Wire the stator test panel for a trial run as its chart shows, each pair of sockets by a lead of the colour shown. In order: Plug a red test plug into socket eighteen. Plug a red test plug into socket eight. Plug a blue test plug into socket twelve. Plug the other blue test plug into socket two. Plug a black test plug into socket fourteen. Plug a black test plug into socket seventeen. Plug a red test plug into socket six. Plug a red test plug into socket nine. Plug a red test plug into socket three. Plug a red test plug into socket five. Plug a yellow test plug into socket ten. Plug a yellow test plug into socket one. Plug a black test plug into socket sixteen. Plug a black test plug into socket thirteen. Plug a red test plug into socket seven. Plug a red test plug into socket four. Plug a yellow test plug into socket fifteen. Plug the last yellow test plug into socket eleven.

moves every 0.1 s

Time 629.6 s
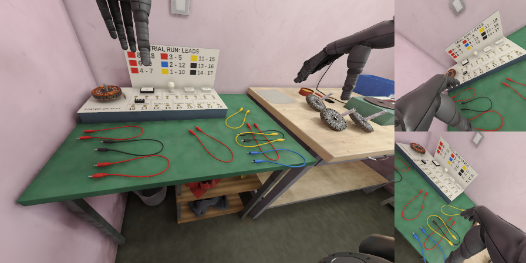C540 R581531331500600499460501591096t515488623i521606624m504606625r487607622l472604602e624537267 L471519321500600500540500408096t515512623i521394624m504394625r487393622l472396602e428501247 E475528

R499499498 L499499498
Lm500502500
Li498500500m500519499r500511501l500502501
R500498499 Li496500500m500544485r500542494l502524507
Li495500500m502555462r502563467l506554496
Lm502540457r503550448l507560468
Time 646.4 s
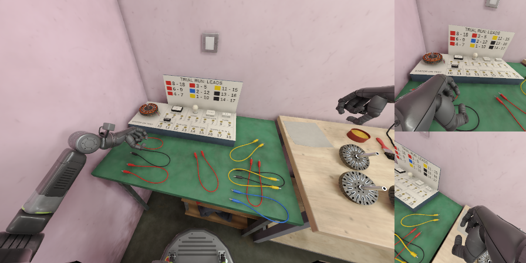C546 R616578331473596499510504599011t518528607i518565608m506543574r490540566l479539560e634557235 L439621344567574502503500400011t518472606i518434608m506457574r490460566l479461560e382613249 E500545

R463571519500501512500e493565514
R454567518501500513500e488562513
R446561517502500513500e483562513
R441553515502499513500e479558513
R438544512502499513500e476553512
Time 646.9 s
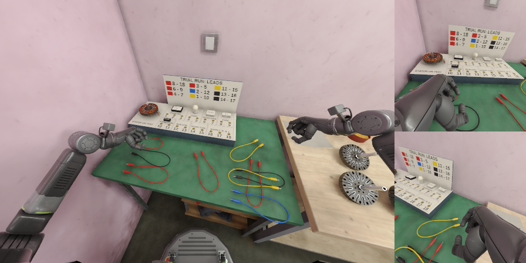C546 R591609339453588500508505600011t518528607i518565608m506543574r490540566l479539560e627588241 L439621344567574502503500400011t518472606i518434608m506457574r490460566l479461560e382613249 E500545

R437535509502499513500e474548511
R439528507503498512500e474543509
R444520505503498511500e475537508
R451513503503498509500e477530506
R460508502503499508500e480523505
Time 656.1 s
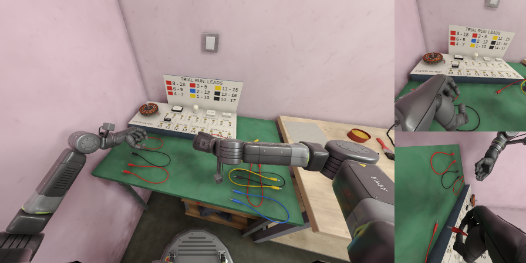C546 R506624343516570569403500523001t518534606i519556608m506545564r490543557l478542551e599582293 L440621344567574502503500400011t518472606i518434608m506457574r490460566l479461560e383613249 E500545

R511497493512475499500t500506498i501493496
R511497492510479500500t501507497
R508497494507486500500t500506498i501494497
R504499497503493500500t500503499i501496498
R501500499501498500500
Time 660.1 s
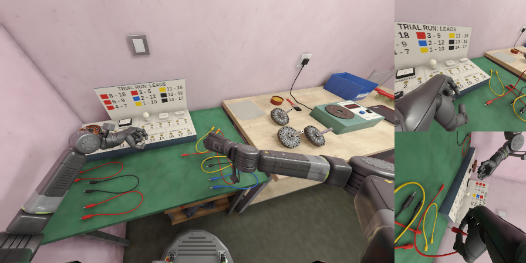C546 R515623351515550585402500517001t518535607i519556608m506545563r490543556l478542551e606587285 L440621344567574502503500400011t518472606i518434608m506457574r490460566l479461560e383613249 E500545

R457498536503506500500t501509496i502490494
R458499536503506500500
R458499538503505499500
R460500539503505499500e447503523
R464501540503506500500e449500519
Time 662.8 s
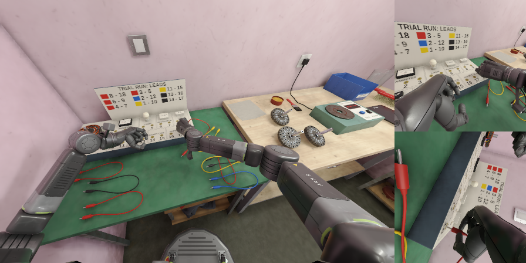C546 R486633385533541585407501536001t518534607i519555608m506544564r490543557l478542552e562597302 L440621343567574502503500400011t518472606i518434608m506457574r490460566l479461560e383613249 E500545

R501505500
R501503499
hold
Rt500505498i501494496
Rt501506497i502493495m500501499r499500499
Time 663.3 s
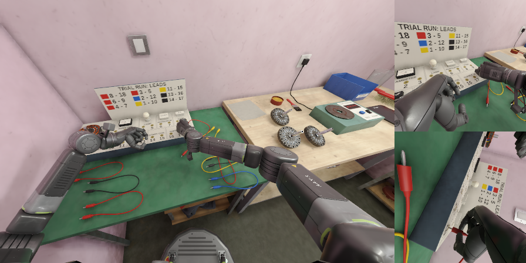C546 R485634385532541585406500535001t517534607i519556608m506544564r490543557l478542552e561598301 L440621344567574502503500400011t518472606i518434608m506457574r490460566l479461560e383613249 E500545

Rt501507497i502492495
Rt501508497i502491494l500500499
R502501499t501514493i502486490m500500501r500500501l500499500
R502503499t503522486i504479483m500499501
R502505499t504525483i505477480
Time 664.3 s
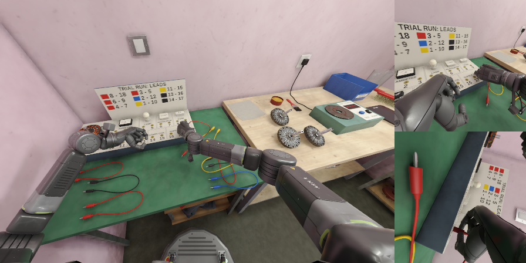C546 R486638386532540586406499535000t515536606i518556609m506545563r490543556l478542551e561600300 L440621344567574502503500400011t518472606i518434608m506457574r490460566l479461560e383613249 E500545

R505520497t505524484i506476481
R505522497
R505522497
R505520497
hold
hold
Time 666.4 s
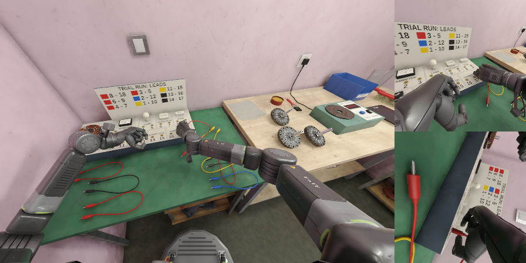C546 R485637382533542584407500536012t517528606i517566608m506543574r490540565l479540559e561599300 L440621343567574502503500400011t518472606i518434608m506457574r490460566l479461560e383613249 E500545

R495484482488503505500t500497500r500500502
R494482481481504508500t499495500i499505500r500500501
R495482480475505511500t500498500i500502499
R496483479473505512500t499494500i499505499e502482509
R497485478473505513500t500497500i500502500
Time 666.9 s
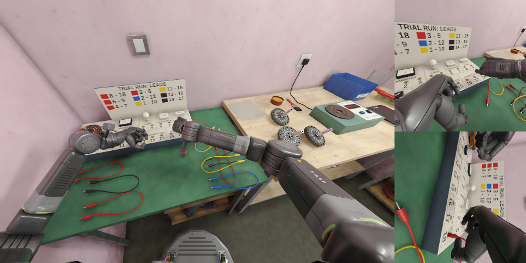C546 R482630372529574561410500543022t516521606i517572607m506543574r490540566l479539560e562593303 L440621344567574502503500400011t518472606i518434608m506457574r490460566l479461560e383613249 E500545

R499492476473505513500t499494500i499506500
R501500476472506513500t500498500i500503500
R502509478473506514500t500497500i500503500
R503515481474506515500t500501500i500499500
R504520484474505515500t500503500i500497500
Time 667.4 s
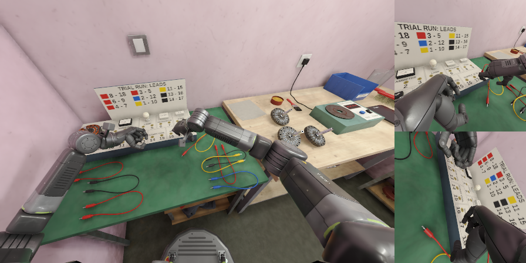C546 R481634360511598519414500551026t516518606i516576607m506543574r490540566l479539560e565593303 L440621344567574502503500400011t518472606i518434608m506457574r490460566l479461560e383613249 E500545

R505521487474505516500t500502500i500498500
R504523489475506516500t500503500i500497500
R504525491476506517500t501510498i502490497m500500497r500500497l500500498
R503525493476505517500t501503500i501496500m500500501r500501500l500499500
R503525495476505517500i500496501m500500501r500500501
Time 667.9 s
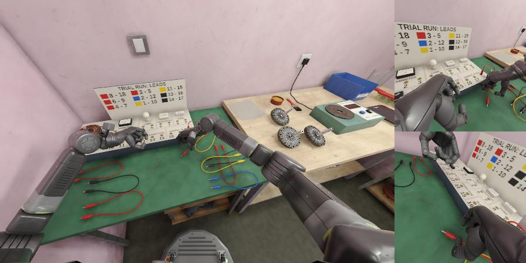C546 R481646354483596477419500559015t517525606i518568606m506543573r490540565l479539559e565602298 L440621343567574502503500400011t518472606i518434608m506457574r490460566l479461560e383613249 E500545

R502522496480505515500t500500501l500500501
R502518497485504512500i500498501
R501511498492502507500t500504500
R501505499t501505498i501494498m500500499r500500499l500500499
Rt500501500i500499500m500501500r500501500l501500500
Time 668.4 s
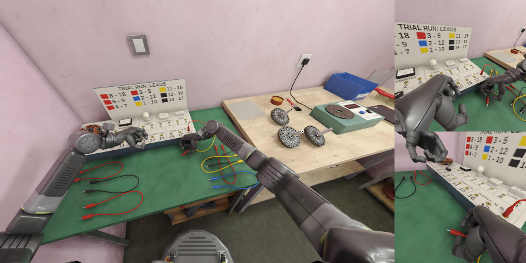C546 R481652353469587461422500563010t517529606i518564607m506543574r490540566l478539559e562607295 L440621344567574502503500400011t518472606i518434608m506457574r490460566l479461560e383613249 E500545

R501501500t500503499i500496498m500500499r500500499
R500499500499500500500t500499501i500502501m500500501r500500501
hold
hold
R499505499500498500500
R497511498500497500500
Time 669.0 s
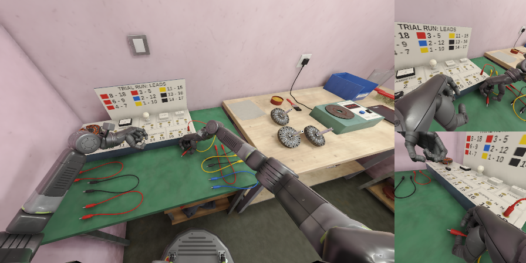C546 R481653353469587461422500563011t517528606i518565608m506543574r490540566l479539560e561607296 L440621344567574502503500400011t518472606i518434608m506457574r490460566l479461560e383613249 E500545

R497513497
R499509499t500503500i500497500
R501505499t500505500i500495500
Ri500495500
R501501499t500503500i500495500
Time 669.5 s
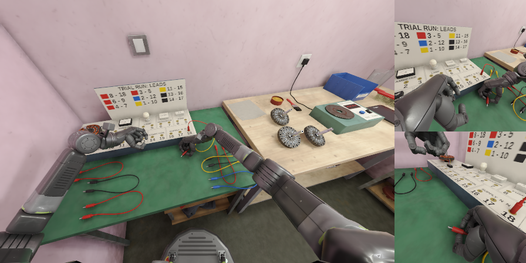C546 R480657353469587461421500561005t518532606i518561608m506543574r490540566l479539560e559608295 L440621344567574502503500400011t518472606i518434608m506457574r490460566l479461560e383613249 E500545

R500501500i501495500
R501502499t500502500i501495500
R501502499t500501500
Rt500502499i500496498m500500499r500500499l500500499
Rt500506497i501493496m500500497r500500497l500500497
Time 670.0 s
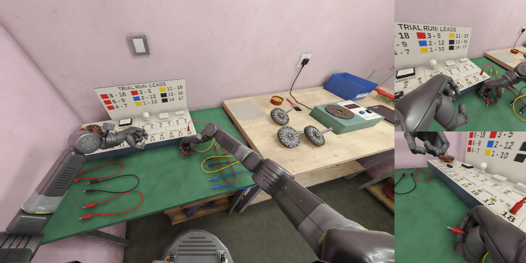C546 R480658353469587461421500561002t518533606i519557608m506543574r490540566l479539560e559608295 L440621344567574502503500400011t518472606i518434608m506457574r490460566l479461560e383613249 E500545

R501502499t501509496i502491495
Rm500500497r500500497l501500497
Rt500509496i501491495m500500497r500500497
R501500499m500500497r500500497l501500498
R501496499m500500497r500500497l500500498
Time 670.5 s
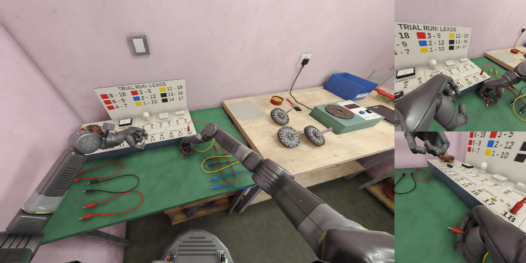C546 R480658353469587461421500561000t518535606i519556607m506544569r490540561l479539555e559608295 L440621344567574502503500400011t518472606i518434608m506457574r490460566l479461560e383613249 E500545

R501490499
R501483499t501507496i501492496m500500497r500501497l500500498
R502477499502498499500t501506497i501493497m500500497l500501498e509490506
R504473498507495495500t501507497i501492496m500500497r500501498
R505471497512492491500t501508496i502491495m500501498r500501498l500501499
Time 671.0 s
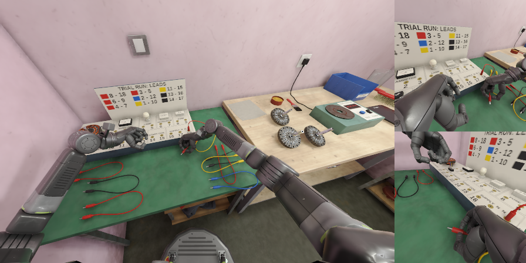C546 R481650352473589463419500559000t517535606i519556608m507544565r490541558l479540552e562605297 L440621343567574502503500400011t518472606i518434608m506457574r490460566l479461560e383613249 E500545

R506472495517489488500i501492496m500501498l500501499
R508472494520488487500i502492495r499501499
R510473493522487488500t501509496i502491495r499501499l500501499
R513474492523487489500
R515477491524487490500r500501499
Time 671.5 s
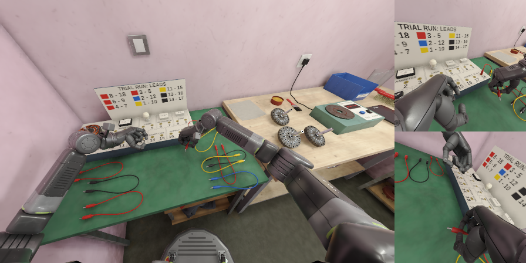C546 R486637351497600492409501542001t517535606i519556608m507545563r490542556l478542551e571598299 L440621343567574502503500400011t518472606i518434608m506457574r490460566l479461560e383613249 E500545

R517479490524487491500
R518481488524487491500
R520483487524487492500
R522486487525487494500
R524489487525487495500t502508496i501492496
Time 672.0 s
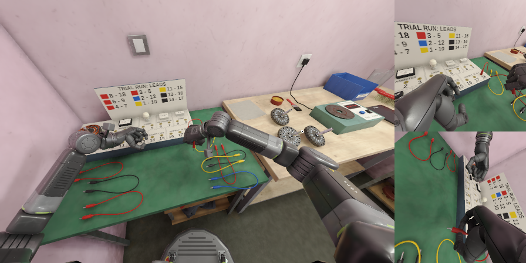C546 R495629347508593535402501521001t517535606i520556608m507545563r490543556l478542551e585594296 L440621344567574502503500400011t518472606i518434608m506457574r490460566l479461560e383613249 E500545

R524491486525487496500t502507496i501493496
R525493485526487497500t501504498i500496498
R525495485526487499500
R524497486524487500500
R520498488520489500500r500500501
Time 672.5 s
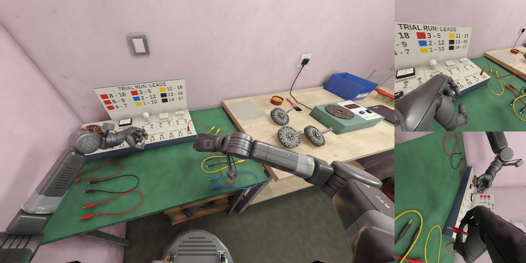C546 R506625342500569572400501499001t518534606i519556608m507545563r490543556l478542551e603595283 L439621344567574502503500400011t518472606i518434608m506457574r490460566l479461560e383613249 E500545

R515499492514493500500
R508500496507497501500
R502499499502499501500
hold
hold
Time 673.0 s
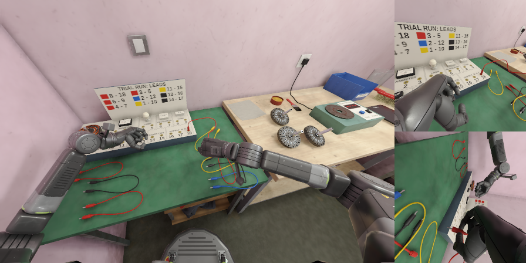C546 R509624340494559580400501492001t518534606i519556608m507545563r490543557l478542551e608596277 L439621344567574502503500400011t518472606i518434608m506457574r490460566l479461560e383613249 E500545

hold
hold
R501500500
hold
hold
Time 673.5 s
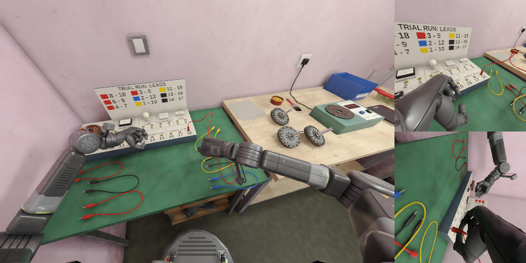C546 R509624341494559580400501492001t518534606i519556608m507545563r490543557l478542551e608596277 L439621344567574502503500400011t518472606i518434608m506457574r490460566l479461560e383613249 E500545

hold
hold
Le509509501
Le520519502
Le528525504
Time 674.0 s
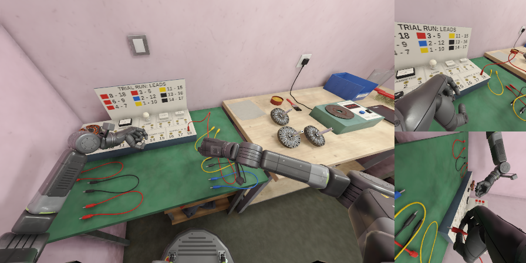C546 R509624341494559580400501492001t518534606i519556608m507545563r490543557l478542551e608596277 L439621344567574502503500400011t518472606i518434608m506457574r490460566l479461560e386617249 E500545

Le531524505
Le533522507
Le534520508
Le526514506
hold
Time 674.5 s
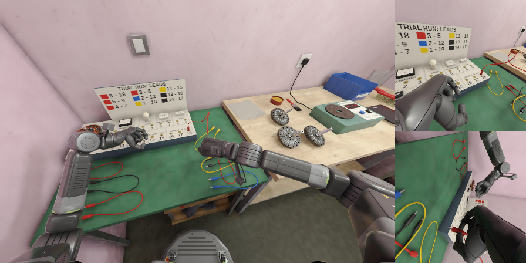C546 R509624341494559580400501492001t518534606i519556608m507545563r490543557l478542551e608596277 L439621344567574502503500400011t518472606i518434608m506457574r490460566l479461560e402627252 E500545

hold
hold
B500500502
B500500513
B501500531
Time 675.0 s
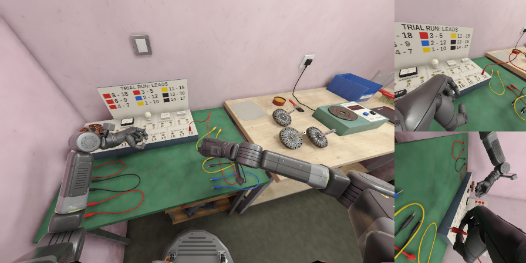C546 R509624341494559580400501492001t518534606i519556608m507545563r490543557l478542551e609596276 L439621344567574502503500400011t518472606i518434608m506457574r490460566l479461560e402627253 E500545

B501500547
B501500556
B501501558
B501501553
B501500540
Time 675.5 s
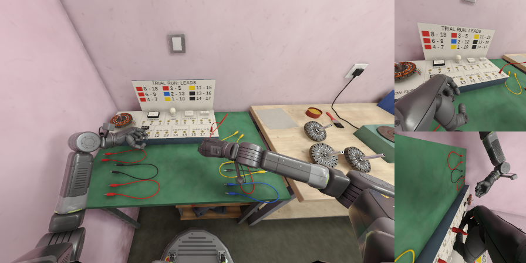C546 R509624341494559580400501492001t518534606i519556608m507545563r490543557l478542551e609596275 L439621344567574502503500400011t518472606i518434608m506457574r490460566l479461560e403627253 E500545

B500500523
hold
hold
hold
hold
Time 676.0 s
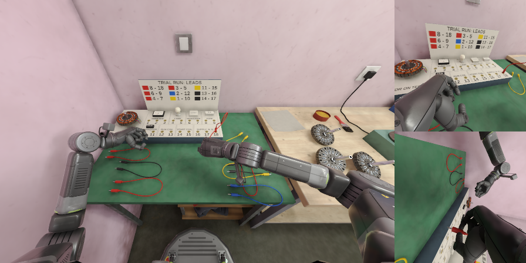C546 R509624341494559580400501492001t518534606i519556608m507545563r490543557l478542551e608596277 L439621344567574502503500400011t518472606i518434608m506457574r490460566l479461560e402627252 E500545

hold
R499498508501505500500
R497497518503510500500
R495495531504512500500
R494494541504513500500
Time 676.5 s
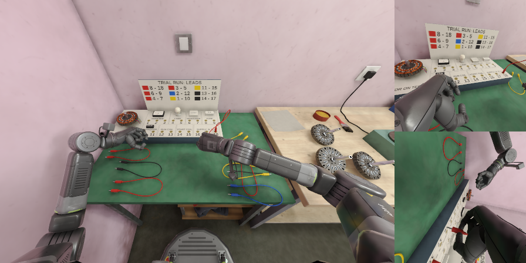C546 R508623350504556582400501505001t518534606i519556608m507545563r490543557l478542551e603600280 L439621344567574502503500400011t518472606i518434608m506457574r490460566l479461560e402627252 E500545

R494494548504513500500
R494494551504513500500i501494496
R496493553504512500500t501505498i501493496
R497493553504512500500t501506497r500500499
R498494553504513499500t501508497i501492496
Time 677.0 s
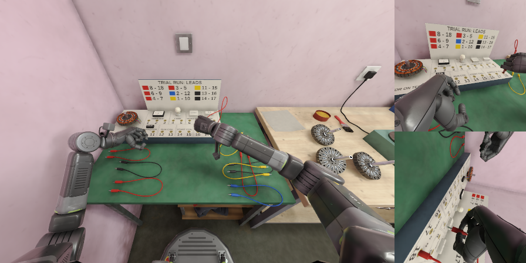C546 R507621375522552583403500526001t518534606i519556608m507545563r490543556l478542551e587602289 L439621344567574502503500400011t518472606i518434608m506457574r490460566l479461560e402627252 E500545

R499495553504513499500t501509496i502491495
R502496552504512499500
R505499552504512499500
R510505549504513498500i501491494
R512512543504513498500
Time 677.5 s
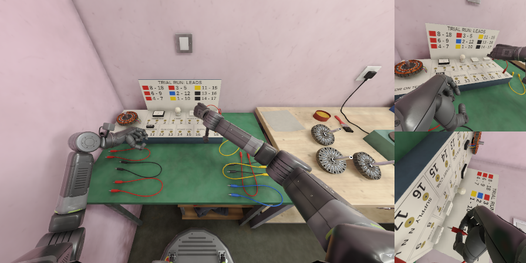C546 R510621401542546578412501547001t518534606i519555608m507545563r490543556l478542551e569601298 L440621343567574502503500400011t518472606i518434608m506457574r490460566l479461560e402627252 E500545

R511519531504512498500
R508522518504511499500
R505519507503507499500
R503514501
R502507500t500506497i501494496
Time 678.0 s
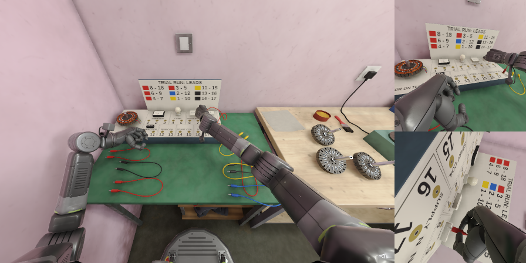C546 R513630408553542574418500558001t518534606i519555608m507545563r490543556l478542551e557603298 L440621343567574502503500400011t518472606i518434608m506457574r490460566l479461560e403627252 E500545

R502503499t500503499i501496498
hold
hold
Rm500500501l500500501
hold
hold
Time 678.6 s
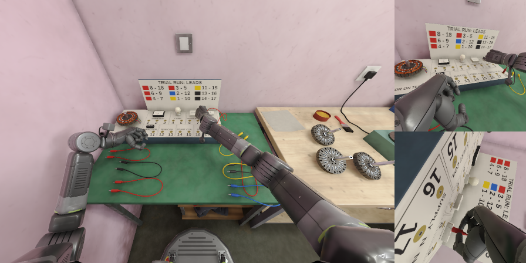C546 R513631408552542574418500558001t518534607i519556608m507545564r490543556l478542551e557603298 L440621343567574502503500400011t518472606i518434608m506457574r490460566l479461560e402627252 E500545

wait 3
R501498499
hold
hold
R500502499497500502500
R499505499494500504500
R499507499495500504500
R500508499e498497502
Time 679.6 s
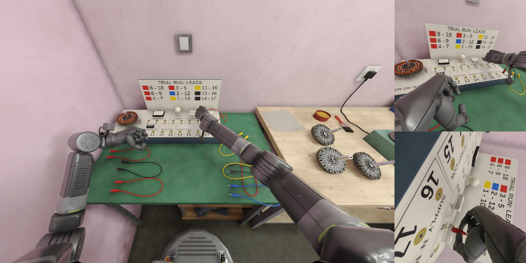C546 R513633408551548572418500558001t518534607i519556608m507545564r490543556l478542551e557602299 L440621343567574502503500400011t518472606i518434608m506457574r490460566l479461560e402627252 E500545

R500506499e499498501
R501502499499500500500
R501501499496500503500
R501499499493500505500
R502499500494500504500
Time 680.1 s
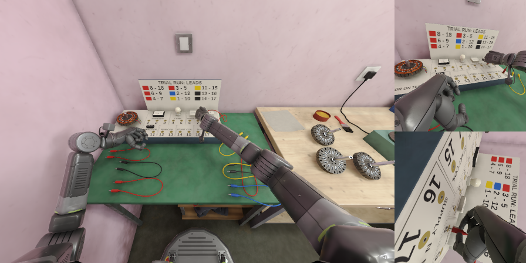C546 R513635408549553569418500558001t518534607i519556608m507545564r490543556l478542551e557601300 L440621343567574502503500400011t518472606i518434608m506457574r490460566l479461560e403627252 E500545

R501499499497500502500
R501499499499500501500
hold
hold
hold
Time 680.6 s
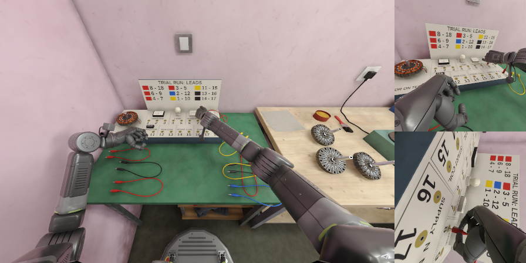C546 R513635408548556567418500558001t518534607i519556608m507545564r490543556l478542551e557600300 L440621343567574502503500400011t518472606i518434608m506457574r490460566l479461560e402627252 E500545

R501501499t501507497i501493496m500500501r500500501
R501504499t502511494i502489493
R501507498t501512494m500500499
R502510498t502514492i503486491
R503512498t502516491i502484489r500501499
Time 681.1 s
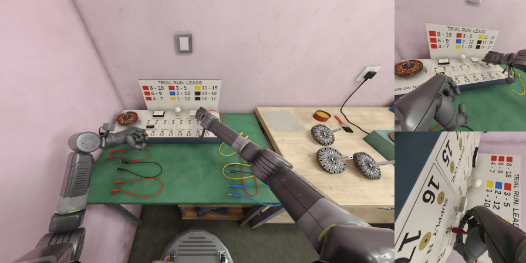C546 R513637408548556568418500558001t517535606i519556608m507545563r490543557l478542552e556601300 L440621344567574502503500400011t518472606i518434608m506457574r490460566l479461560e403627252 E500545

R504515497t503519489i503482487l501500499
R504516497t504521487i505480485
R505519497t505523486i505478483
R505521497t505524484i506477482
R505522497
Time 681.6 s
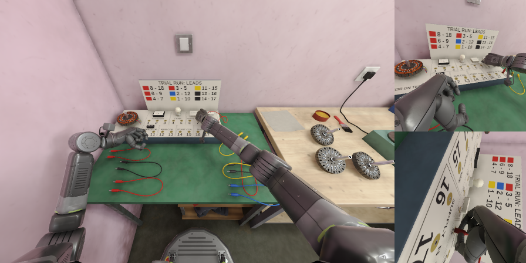C546 R513639408547555569418499557000t514536605i518556609m507545563r490543556l478542551e556602300 L440621344567574502503500400011t518472606i518434608m506457574r490460566l479461560e403627253 E500545

R505520497
R505519497
hold
hold
R503506499
R501496501t506517490i504481487
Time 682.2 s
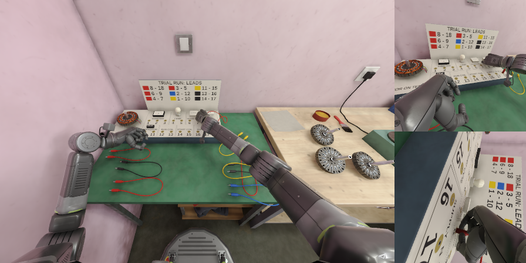C546 R513640408547556568418499557000t512537605i518557609m507545563r490543556l478542551e556602300 L440621344567574502503500400011t518472606i518434608m506457574r490460566l479461560e403627253 E500545

R500494501t502506497i501493496
Rt499500500i500501500
Rt499499499i500502500
R501496500t499498500i500502500
Rt499497500i500502500
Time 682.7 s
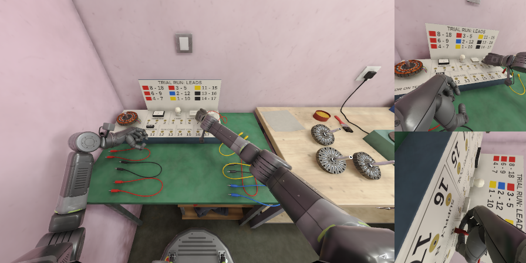C546 R513639407548556567418500558002t513534605i518559609m507545563r490543556l478542551e556601300 L440621344567574502503500400011t518472606i518434608m506457574r490460566l479461560e402627252 E500545

Rt500494501i499506499m500500502r500499501l500499501
Rt502494502i499505499m500499506r500500503
Rt504497501m500498507r500499505l500498505
Rt504501500m500499507r500497505l500499504
R501498498t503500500i500502500m500500505r500498505
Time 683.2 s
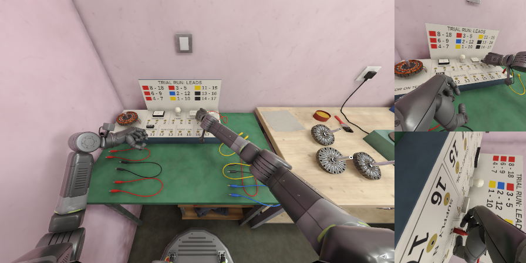C546 R513639408548556567418500558010t516529607i518564608m507543570r490542561l478540555e556601299 L440621343567574502503500400011t518472606i518434608m506457574r490460566l479461560e402627252 E500545

R498496495t501499500r500499504l501499503
R495492490499501501500t500498500i500502500m500501502
R492485483495503503500t500496500i500504500r500500502l501499503
R492478476491507507500t500498500i500502500
R498473470486511512500t499495500i499505499
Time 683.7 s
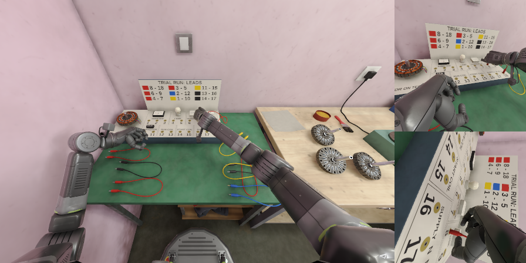C546 R510634401548562562421500561016t517526607i517568608m507544574r490540565l479538559e557602299 L440621343567574502503500400011t518472606i518434608m506457574r490460566l479461560e402627252 E500545

R507471465482514516500t500498500i500502499r500500501l500501501
R518473463480516519500t499494500i499506500
R525477462481516520500t500498500i500502500
R531483463482516521500t499494500i499506500
R534486463483516522500t500498500i500502500e528508489
